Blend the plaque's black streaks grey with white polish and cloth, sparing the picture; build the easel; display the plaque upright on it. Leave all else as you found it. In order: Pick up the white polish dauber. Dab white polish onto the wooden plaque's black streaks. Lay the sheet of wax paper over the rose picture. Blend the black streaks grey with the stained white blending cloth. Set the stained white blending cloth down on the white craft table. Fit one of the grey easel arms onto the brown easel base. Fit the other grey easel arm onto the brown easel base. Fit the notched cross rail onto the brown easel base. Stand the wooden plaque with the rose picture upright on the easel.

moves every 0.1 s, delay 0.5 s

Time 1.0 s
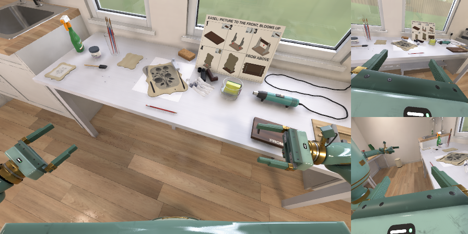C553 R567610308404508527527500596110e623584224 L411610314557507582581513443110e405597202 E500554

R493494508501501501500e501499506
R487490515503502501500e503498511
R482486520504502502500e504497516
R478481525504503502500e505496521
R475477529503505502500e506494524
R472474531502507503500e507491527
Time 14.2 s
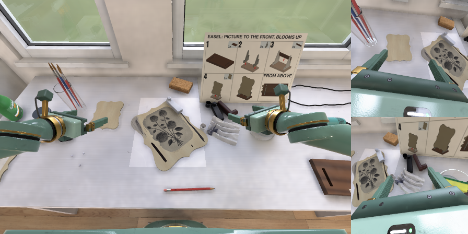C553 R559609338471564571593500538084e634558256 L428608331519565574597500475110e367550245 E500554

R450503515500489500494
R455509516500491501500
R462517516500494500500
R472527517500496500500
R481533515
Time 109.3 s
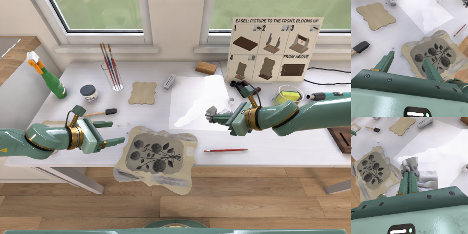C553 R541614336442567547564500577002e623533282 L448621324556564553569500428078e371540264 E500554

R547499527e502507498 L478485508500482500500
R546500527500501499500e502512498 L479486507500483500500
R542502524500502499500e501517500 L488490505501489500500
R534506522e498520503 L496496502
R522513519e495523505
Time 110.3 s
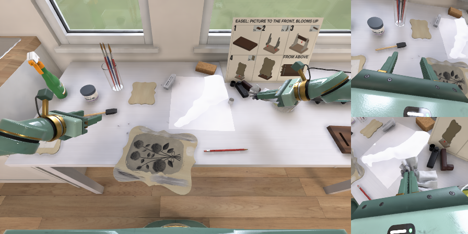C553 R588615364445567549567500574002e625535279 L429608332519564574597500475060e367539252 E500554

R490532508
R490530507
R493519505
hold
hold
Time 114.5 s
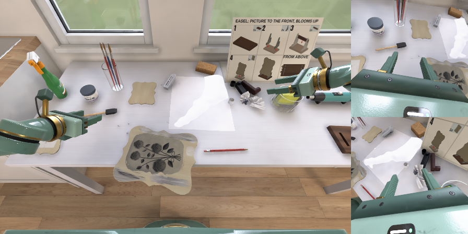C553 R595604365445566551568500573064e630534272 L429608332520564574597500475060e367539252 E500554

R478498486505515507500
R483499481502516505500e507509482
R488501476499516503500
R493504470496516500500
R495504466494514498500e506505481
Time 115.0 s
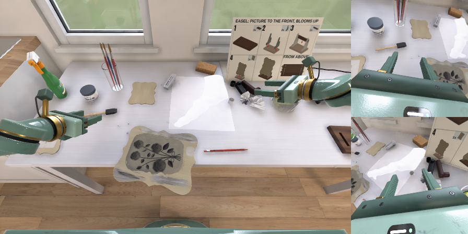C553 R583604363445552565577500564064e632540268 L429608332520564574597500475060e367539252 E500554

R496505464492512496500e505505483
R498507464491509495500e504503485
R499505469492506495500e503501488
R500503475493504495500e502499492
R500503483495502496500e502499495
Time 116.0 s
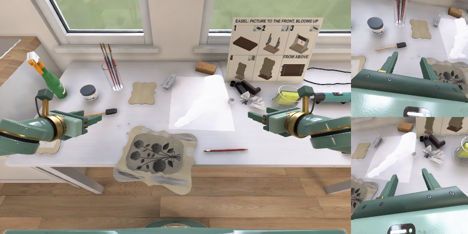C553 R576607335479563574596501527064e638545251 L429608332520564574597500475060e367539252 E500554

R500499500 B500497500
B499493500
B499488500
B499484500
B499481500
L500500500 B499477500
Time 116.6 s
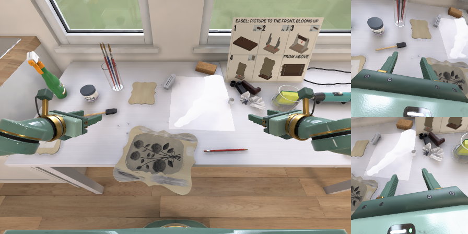C553 R576608334479564574596500527064e639545250 L429608332520564574597500475060e367539252 E500554

B499473500
B498470500
B498467499
B498463499
B497459500
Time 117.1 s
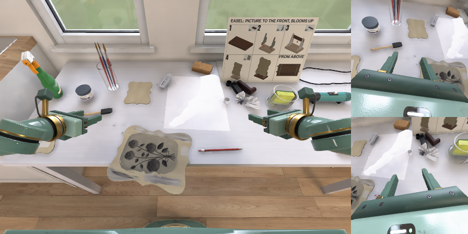C553 R576608334479564574596500527064e639545250 L429608332520564574597500475060e367539252 E500554

B497456500
B497454500
B497451499
B497449499
B497447500
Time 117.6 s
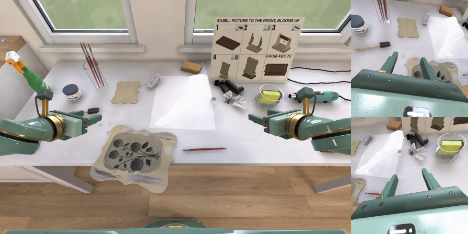C553 R576607334479564574596500527064e639545250 L429608332520564574597500475060e367539252 E500554

B497445500
B497442499
B497441499
B497440500
B496439500
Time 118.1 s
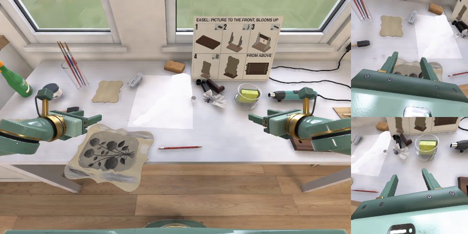C553 R576608334479564574596500527064e639545250 L429608332520564574597500475060e367539252 E500554

B496438499
B496438499
B497437500
B497437500
B496438499
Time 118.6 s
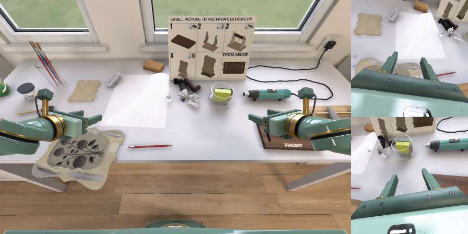C553 R576608334479564574596500527064e638545250 L429608332519564574597500475060e367539252 E500554

B496438499
B496439499
B497440500
B497441500
B497442500
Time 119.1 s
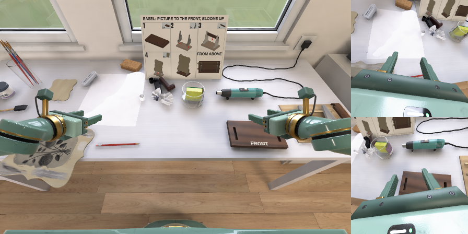C553 R576608334479564574596500527064e642545250 L429608332520564574597500475060e370539252 E500554

B496445499
B497447499
B497449499
B497451500
B497453500
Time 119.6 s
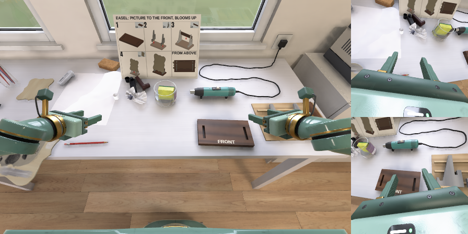C553 R576608334479564574596500527064e639545250 L429608332519564574597500475060e367539252 E500554

B498456500
B498460499
B498463499
B498466500
B498470500
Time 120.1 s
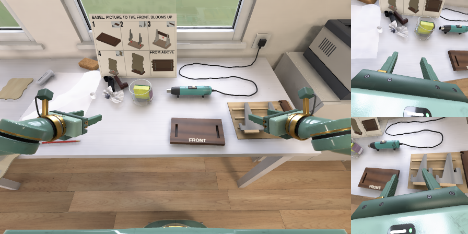C553 R576608334479564574596500527064e638545250 L429608332519564574597500475060e367539252 E500554

B498473500
B499477500
B499481500
B499484500
B499488500
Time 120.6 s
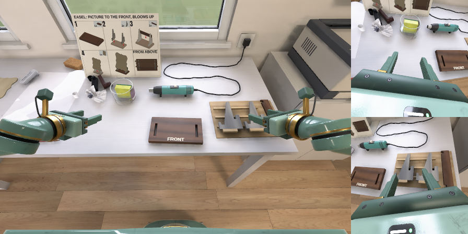C553 R576608334479564574596500527064e638545250 L429608332519564574597500475060e367539252 E500554

B500493500
B500497500
hold
hold
hold
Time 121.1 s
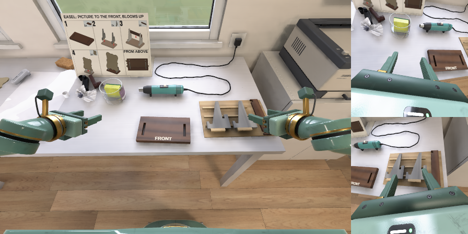C553 R576608334479564574596500527064e639545250 L429608332519564574597500475060e367539252 E500554

hold
hold
R481503507500504500496
R462507515500509500491
R452509519500511500500
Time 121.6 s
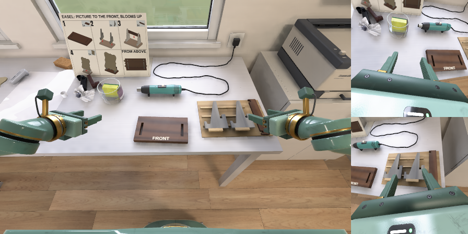C553 R576608334479564574596500527064e639545250 L429608332520564574597500475060e367539252 E500554

R453509519500511500497
R457512518500510500500
R462517520500509499500
R475527521500506499500
R487532520500503500500
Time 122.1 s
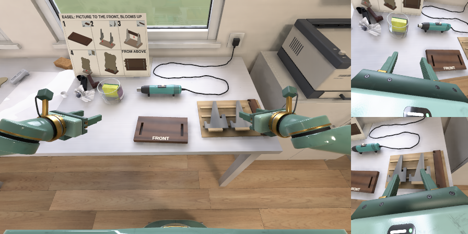C553 R566610338485564575598500519055e635550259 L429608332519564574597500475060e367539252 E500554

R497523512
hold
hold
hold
hold
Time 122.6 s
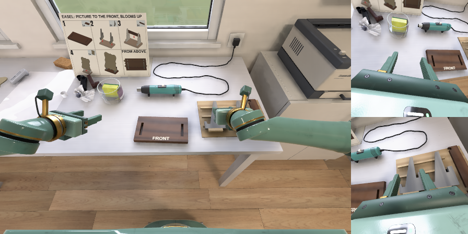C553 R548620348497565576600500504052e616566280 L429608332519564574597500475060e367539252 E500554

hold
hold
hold
hold
R501509508
R501518517e490503507
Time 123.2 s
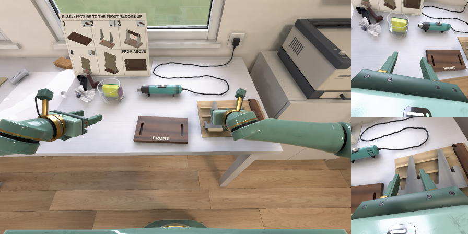C553 R547624350497565576600500504052e613569281 L429608332520564574597500475060e367539252 E500554

R500522521e487505509
R500521521e487506508
R500520518e487506507
R500517515e488506506
R500515511e490506504
R500513508e491505503
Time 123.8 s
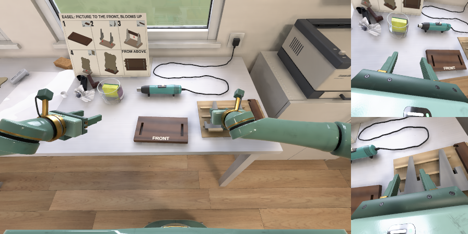C553 R547628354497565576600500504052e611569283 L429608332519564574597500475060e367539252 E500554

R500508504e495503502
Re498501501
hold
R500498500501501500460
R500499500500501500460
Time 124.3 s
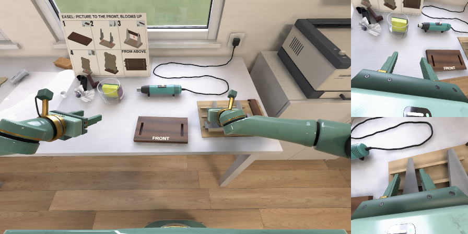C553 R547638363497565576600500504052e605572286 L429608332519564574597500475060e367539252 E500554

R500500500500500500460
hold
R500500499500500500460
R500499499500500500490
R500499499500500500490
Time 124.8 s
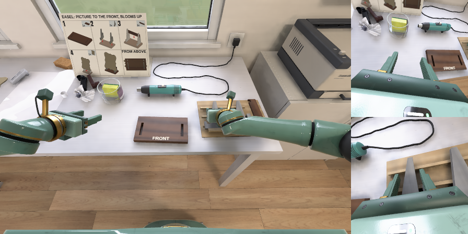C553 R547640364497564577600500504052e604573286 L429608332520564574597500475060e367539252 E500554

R500499500500500500490
hold
hold
R500498500
R500492499
R501485499
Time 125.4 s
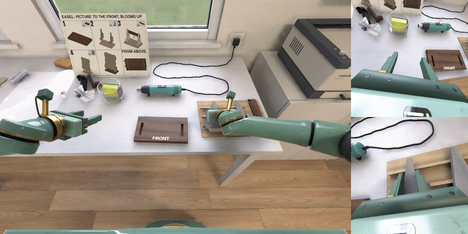C553 R547640364497564576600500504031e604573286 L429608332520564574597500475060e367539252 E500554

R500478499
R499473499501499500500
R494472497502498502500
R489475493504495505500
R481479489507492508500
R476481485509490510500 L503498500499500499497
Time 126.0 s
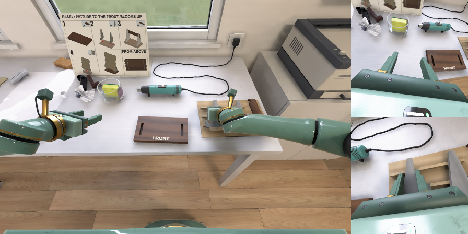C553 R547636364497564576600500504031e605572286 L429608332520564574597500475060e367539252 E500554

R474483484510489511500 L518490500494502495500
R474484483510489512500 L535480501489505491495
R475485483510489512500 L545475501486506489500
R475485483510489511500 L546474501486506489497
R474484483511489511500 L545474500486506489500
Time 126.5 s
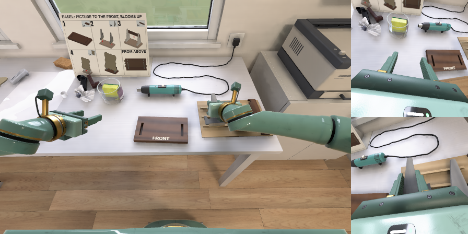C553 R541623360485558580599508512031e610568285 L429608332520564574597500475060e367539252 E500554

R474484482510489511500 L545474500486506488496
R475485482510488511500e501510490 L545474501485506488500e520473530
R476484482510488511500 L546473501485507488497
R476484481510489511500 L546473500486506488500
R476483481510489511500 L546473500486506488497
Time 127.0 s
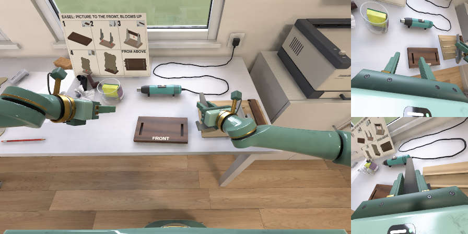C553 R528615352460538583591523534031e613572279 L448597333537573558593478469050e370533262 E500554

R475484481510489511500 L545479501487506489500
R476484481510489511500e491517491 L544488502488505490500
R477484481510489511500e490514494 L541506504492503493500e527506527
R478484482510490510500e490510498 L535519506
R486490488507493507500e493506500 L521517504
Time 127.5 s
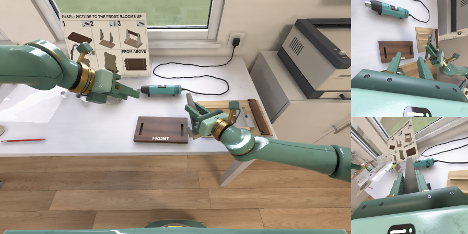C553 R515607342438513578577531556031e613579273 L472584333558575533581451469040e381521277 E500554

R494495495e497502501
hold
hold
hold
L500501499
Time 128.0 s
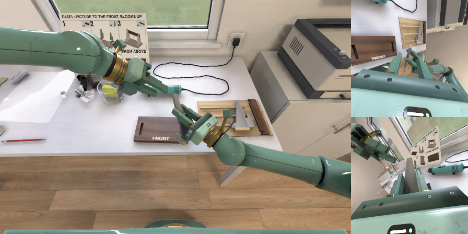C553 R503599333425488565559533574031e608586269 L493584336568571519573438472040e394521291 E500554

L504506499
L511514500501499499500
L516518501502498498500
L517517501
L515514502
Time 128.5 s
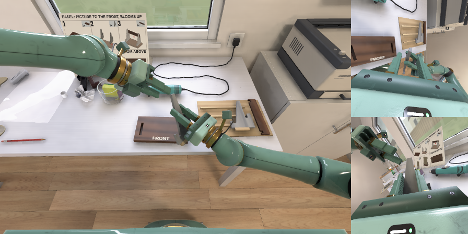C553 R502598332424486564557533575031e608587269 L493585336568571519573438472040e396522292 E500554

L512513503501500500500
L509509502
L504504501
hold
hold
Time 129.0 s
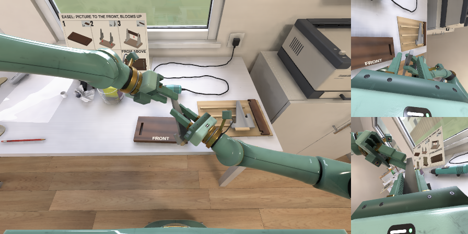C553 R502598333424486564557533575031e608587269 L500592336569569521572437472040e401523296 E500554

L500499500500500500460
L500499500
hold
hold
hold
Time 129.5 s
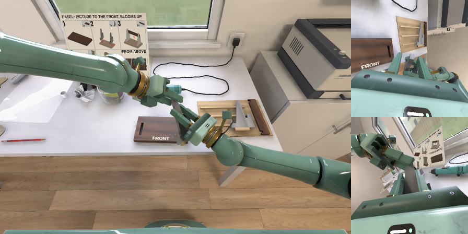C553 R502598333424486564557533575031e608587269 L503595337569569522572437471040e406525299 E500554

hold
hold
hold
hold
hold
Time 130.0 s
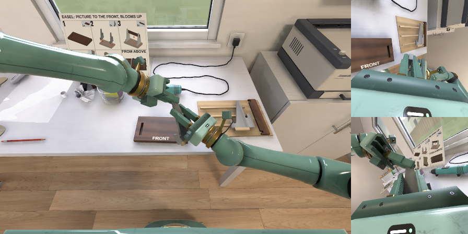C553 R502598333424486564557533575031e608587269 L503595337569569522572437472008e405525299 E500554

R501499499500500500529
hold
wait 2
L500499499
hold
R507501493
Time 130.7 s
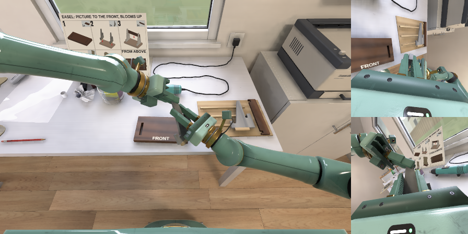C553 R502598333424486564557533575033e608587269 L503595337569569522572437472008e405525299 E500554

R520503483
R529504477499500498500 L494498500502498503500e498494498
R532503479498500494500 L484495502506494508500e491492494
R533500484496501490500 L475492505510491511500e485496491
R534498489494501486500 L471491506511490512500e486498491
R535497492493501484500 L471491507511490512500e489495492
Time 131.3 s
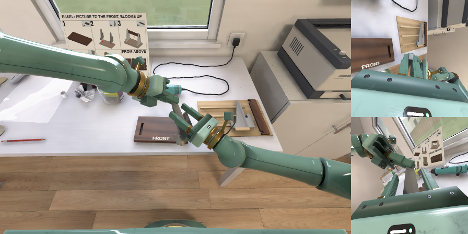C553 R505599331424486564557533575060e609587268 L502595337569569522572437471008e406525299 E500554

R535496493493501483500 L472491507511489513500
R535496493493501483500 L472493506511489513500
R534496493493501483500 L473494505511490513500
R535496494493501483500 L473497506511490513500
R535496494493501482500 L474499506511490513500
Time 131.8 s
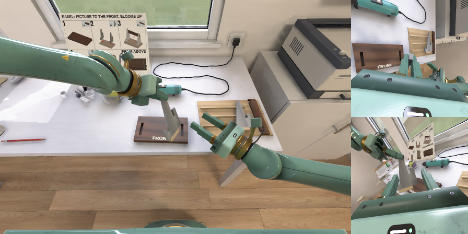C553 R522599322424504565563528572060e624575259 L492592339554575540584453474008e401523296 E500554

R536496494493501482500 L476502505511490513500
R535496494493501483500 L477505504510490513500
R535496494493501484500 L479508504509491511500
R535496493492501483500 L484512503507493509500
R529497493493501486500 L490519501505496506500
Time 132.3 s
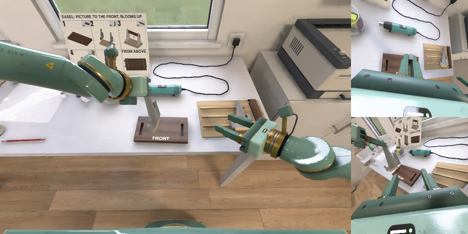C553 R541598319432534564572516568060e636552253 L478589343527573562596478484008e398520294 E500554

R515498496496500492500 L495526500502498503500
L498525500
R500500501
L499503499
hold
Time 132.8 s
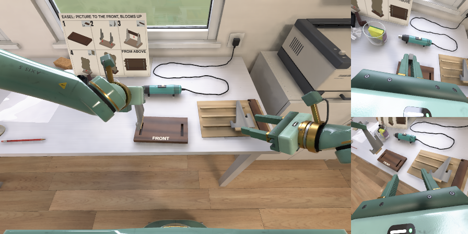C553 R559595315448561560576502565060e641538241 L468593345504565576600498497008e402523297 E500554

hold
L500506499
L500510499500500501500
L500507499
L500503499
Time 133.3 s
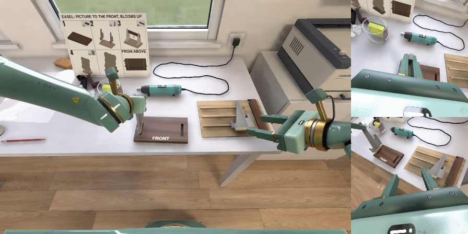C553 R561595315450564558576500565060e641538238 L467601345502565576600500498008e404529299 E500554

L501503499
L500505500e498509499
L500506500e496513498
L499507500e496513498
L499510499
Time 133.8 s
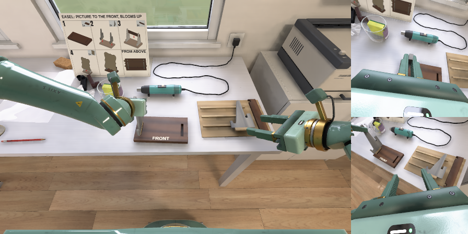C553 R561595315450564558576500565060e641538238 L467604345501565576600501498008e404531299 E500554

L499513499
hold
hold
hold
L500507495
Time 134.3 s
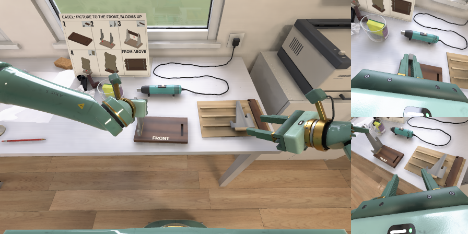C553 R561595315450564558576500565060e641538239 L467605346501564577600501498008e403535299 E500554

L500503495
L500499495
L499496496
L500495499
hold
hold
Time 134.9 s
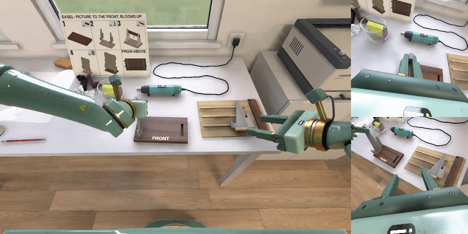C553 R561595315450564558576500565060e641538238 L467606346501563578600501498008e403536299 E500554

hold
L499499500502501500500
L499499501503501499500
L499499501504501499500
L499499501504501499500
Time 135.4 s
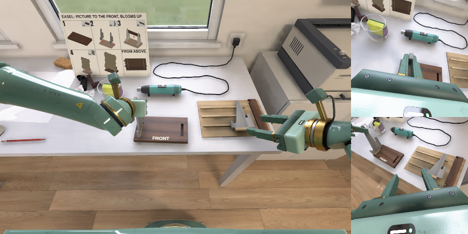C553 R561595315450564558576500565060e641538238 L467605345501565576600501498008e403535298 E500554

hold
L500500500
hold
hold
hold
